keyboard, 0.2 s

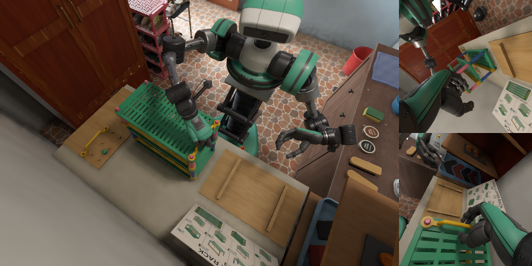R 23 668 327, 4 99 10, 61 5 -79, 23, tips 15 28 124, 24 66 125, 6 66 125, -10 41 65, -22 39 58. L 335 706 287, -79 22 -58, 52 -27 -81, 34, tips 15 -22 124, 21 -71 125, 4 -71 125, -13 -72 121, -27 -74 109. Base. Camera 1820, 1 89 46, 100 -1 0

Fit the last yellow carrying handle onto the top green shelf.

R> r14 w1 L> x1
